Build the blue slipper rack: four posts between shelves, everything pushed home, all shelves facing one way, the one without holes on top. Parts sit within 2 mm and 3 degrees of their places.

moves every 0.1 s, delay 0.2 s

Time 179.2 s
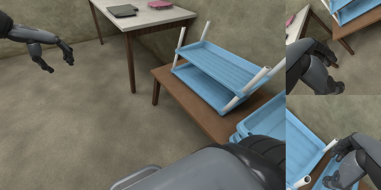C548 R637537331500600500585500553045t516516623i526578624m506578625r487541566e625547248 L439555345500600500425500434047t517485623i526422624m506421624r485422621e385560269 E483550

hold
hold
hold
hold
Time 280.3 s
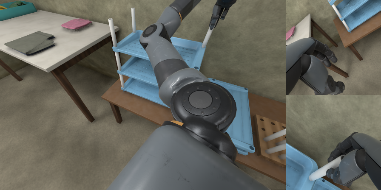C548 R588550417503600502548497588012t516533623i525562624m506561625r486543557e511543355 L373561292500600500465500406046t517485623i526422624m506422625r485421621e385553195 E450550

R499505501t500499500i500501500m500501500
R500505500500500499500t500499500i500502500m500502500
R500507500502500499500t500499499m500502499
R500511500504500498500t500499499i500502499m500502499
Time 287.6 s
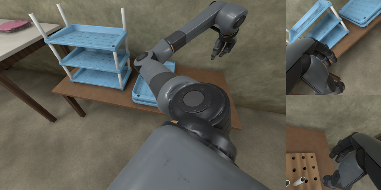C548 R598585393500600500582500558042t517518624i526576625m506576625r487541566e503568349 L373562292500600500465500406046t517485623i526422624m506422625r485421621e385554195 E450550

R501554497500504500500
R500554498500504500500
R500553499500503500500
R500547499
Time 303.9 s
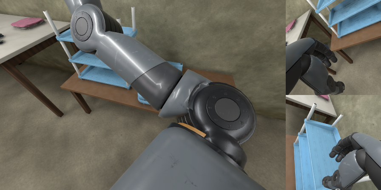C548 R463517413500600501452500587046t516515624i526578625m506578625r487540567e482524326 L379568320500600501504501400046t517485623i526422624m506422625r485421621e380555212 E459550

E608500
E582500
hold
hold
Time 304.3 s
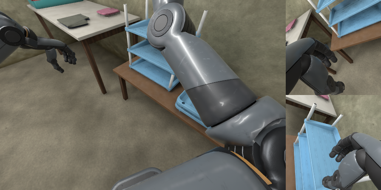C548 R546517411500600500496500600046t516515624i526578625m506578625r487540567e524524325 L429569364501600500460500408046t517485623i526422624m506422625r485421621e382555268 E486550

hold
hold
hold
hold
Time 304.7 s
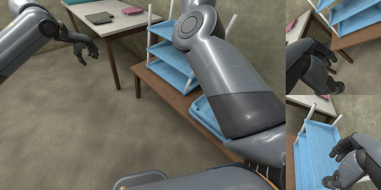C548 R559517407500600500503500600046t516515624i526578625m506578625r487540567e531524323 L439569369501600500453501412046t517485623i526422624m506422625r485421621e385555277 E490550

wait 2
Re508509505
Re514514508
Re515515507
Re515513506
R500500500500500501500e517513505
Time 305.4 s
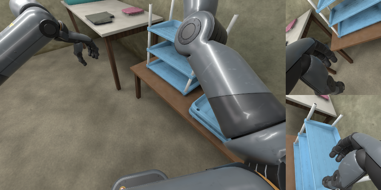C548 R559517407501600500503500600046t516515624i526578625m506578625r487540567e535529325 L439569369501600500453501412046t517485623i526422624m506422625r485421621e385555277 E490550

Re519511505
Re520511504
R500500500e521511503
Re520509502
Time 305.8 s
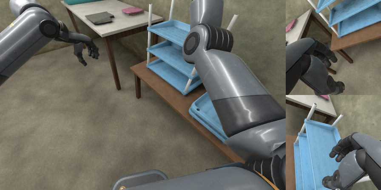C548 R559517407501600500503500600046t516515624i526578625m506578625r487540567e543534327 L439569369501600500453501412046t517485623i526422624m506422625r485421621e385555277 E490550

Re516506501
hold
hold
hold
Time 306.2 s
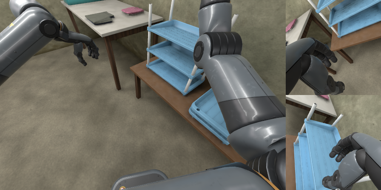C548 R559518407500600500503500600046t516515624i526578625m506578625r487540567e549537328 L439569369501600500453501412046t517485623i526422624m506422625r485421621e384555277 E490550

B501500501
B504500502
B508500504
B513500507
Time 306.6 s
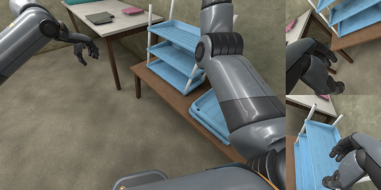C548 R559517407500600500503500600046t516515624i526578625m506578625r487540567e549537328 L439569369501600500453501412046t517485623i526422624m506422625r485421621e384555277 E490550

B517500509
B521500511
B525500513
B529501516
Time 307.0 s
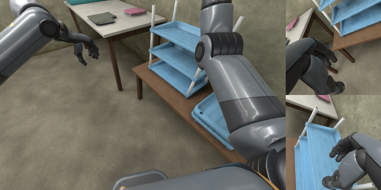C548 R559517407500600500503500600046t516515624i526578625m506578625r487540567e549537328 L439569369501600500453501412046t517485623i526422624m506422625r485421621e385555277 E490550

B532501517
B536501518
B540501518
B544501520
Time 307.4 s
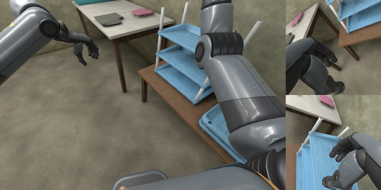C548 R559517407500600500503500600046t516515624i526578625m506578625r487540567e550537326 L439569369501600500453501412046t517485623i526422624m506422625r485421621e385555275 E490550

R499501501500499500500 L499501500 B547501522
B550501524
B552501526
R499499500 B555501527
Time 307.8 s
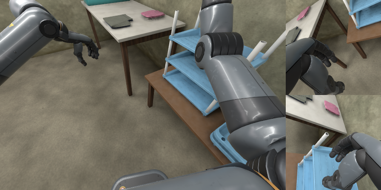C548 R559518407500600500502500600046t516515624i526578625m506578625r487540567e549537328 L439569369500600500453501412046t517485623i526422624m506422625r485421621e384555276 E490550

B558502529
B561502530
B563502530
B565502530
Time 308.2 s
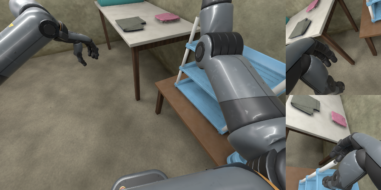C548 R558517407500600500502500600046t516515624i526578625m506578625r487540567e549537328 L439569369500600500453501412046t517485623i526422624m506422625r485421621e384555276 E490550

R500500500 B567502532
B569502533
B570502533
B571502535
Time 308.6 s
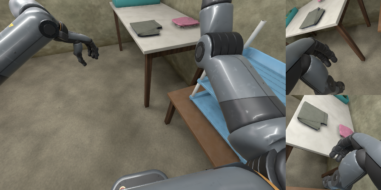C548 R558517407500600500502500600046t516515624i526578625m506578625r487540567e549537328 L439569369500600500453501412046t517485623i526422624m506422625r485421621e384555276 E490550

B572503535
B573503536
L499500500 B574503535
B574503534
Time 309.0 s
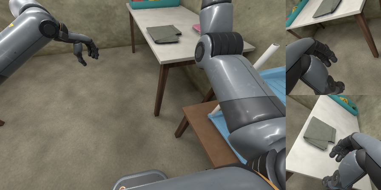C548 R558517407500600500502500600046t516515624i526578625m506578625r487540567e549537328 L439569369500600500453500412046t517485623i526422624m506422625r485421621e384555276 E490550

B574503534
B573502534
B572502534
B572503535
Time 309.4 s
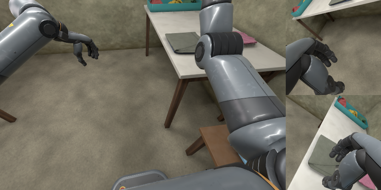C548 R558517407500600500502500600046t516515624i526578625m506578625r487540567e549537328 L439569369501600500453500412046t517485623i526422624m506422625r485421621e384555276 E490550

B571503536
B570503533
B568502531
B567502530
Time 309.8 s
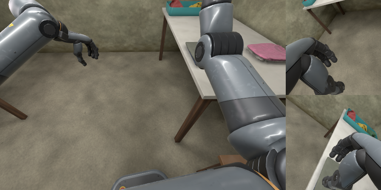C548 R558518407500600500502500600046t516515624i526578625m506578625r487540567e549537327 L439569369501600500453500412046t517485623i526422624m506422625r485421621e385555276 E490550

B565502531
B563502531
B561502529
B558502528
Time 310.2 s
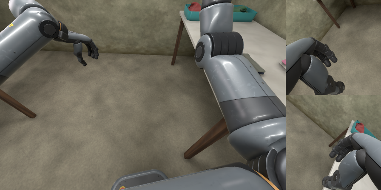C548 R558518407500600500502500600046t516515624i526578625m506578625r487540567e549537327 L439569369501600500453500412046t517485623i526422624m506422625r485421621e384555276 E490550

B556502527
B553502524
B550501522
B546501521
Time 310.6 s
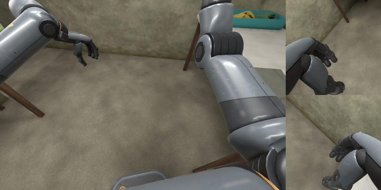C548 R558517407500600500502500600046t516515624i526578625m506578625r487540567e549537327 L439569369501600500453500412046t517485623i526422624m506422625r485421621e384555276 E490550

B543501520
B539501520
B536501517
R501499499 L501499500 B532501515
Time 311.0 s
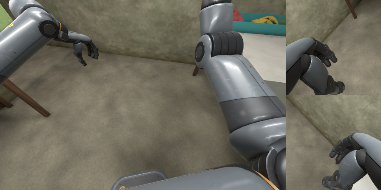C548 R558518407500600500502500600046t516515624i526578625m506578625r487540567e549537327 L439569369501600500453500412046t517485623i526422624m506422625r485421621e384555276 E490550

B529501512
L501499499 B525501510
B521501507
B516501506
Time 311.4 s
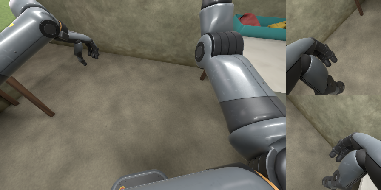C548 R559517407500600500502500600046t516515624i526578625m506578625r487540567e549537327 L439569369501600500453500412046t517485623i526422624m506422625r485421621e385555276 E490550

B512500505
R501499498 B508500504
B504500503
B500500502
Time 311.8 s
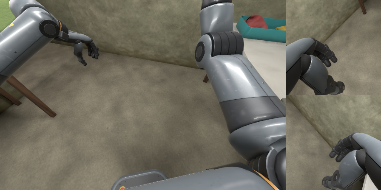C548 R559517407500600500502500600046t516515624i526578625m506578625r487540567e549537327 L439569369501600500453500412046t517485623i526422624m506422625r485421621e385555276 E490550

B496500501
B493500500
B489500500
B485500499
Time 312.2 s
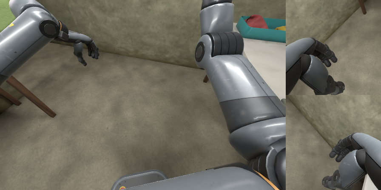C548 R559517407500600500502500600046t516515624i526578625m506578625r487540567e549537327 L439569369501600500453500412046t517485623i526422624m506422625r485421621e385555276 E490550

B481500498
B478500497
B474500496
B470500496
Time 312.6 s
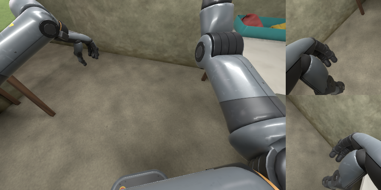C548 R559517407500600500502500600046t516515624i526578625m506578625r487540567e549537327 L439569369501600500453500412046t517485623i526422624m506422625r485421621e385555276 E490550

B467500495
B464500493
B461500491
B457501491
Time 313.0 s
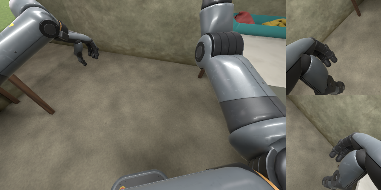C548 R559517407500600500502500600046t516515624i526578625m506578625r487540567e549537328 L439569369501600500453500412046t517485623i526422624m506422625r485421621e385555276 E490550

B454501490
B452501490
B449500490
B446501489
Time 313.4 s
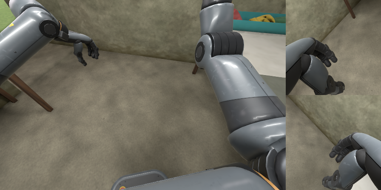C548 R559517407500600500502500600046t516515624i526578625m506578625r487540567e549537328 L439569369501600500453500412046t517485623i526422624m506422625r485421621e384555277 E490550

B443501487
B441501487
B438501488
B436501487
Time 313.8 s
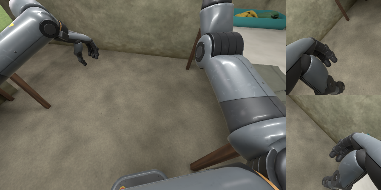C548 R559517407500600500502500600046t516515624i526578625m506578625r487540567e549537327 L439569369501600500453500412046t517485623i526422624m506422625r485421621e384555276 E490550

B434501486
B433501486
B431501485
B429501485
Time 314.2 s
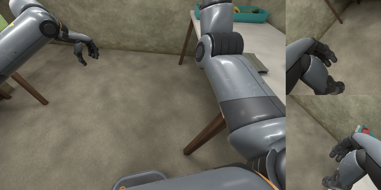C548 R559517407500600500502500600046t516515624i526578625m506578625r487540567e549537328 L439569369501600500453500412046t517485623i526422624m506422625r485421621e385555277 E490550

B428501484
B427501484
B426501483
B425501483
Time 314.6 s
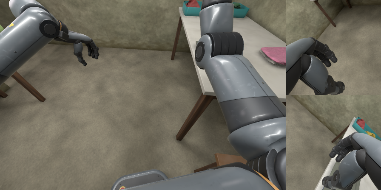C548 R559517407500600500502500600046t516515624i526578625m506578625r487540567e549537328 L439569369501600500453501412046t517485623i526422624m506422625r485421621e385555277 E490550

B424501483
B424501483
B423501483
B423501482
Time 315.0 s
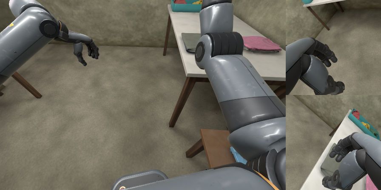C548 R559517407500600500502500600046t516515624i526578625m506578625r487540567e549537328 L439569369501600500453500412046t517485623i526422624m506422625r485421621e384555277 E490550

B424501482
B424501482
B424501482
B425501482
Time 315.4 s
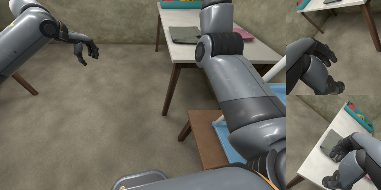C548 R559517407500600500502500600046t516515624i526578625m506578625r487540567e549537328 L439569369501600500453501412046t517485623i526422624m506422625r485421621e384555277 E490550

B426501482
B427501483
B428501484
B429501484
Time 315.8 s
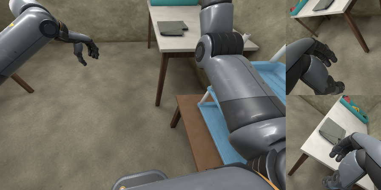C548 R559517407500600500502500600046t516515624i526578625m506578625r487540567e549537328 L439569369500600500453501412046t517485623i526422624m506422625r485421621e384555277 E490550

B431501484
B432501484
B434501485
B436501485
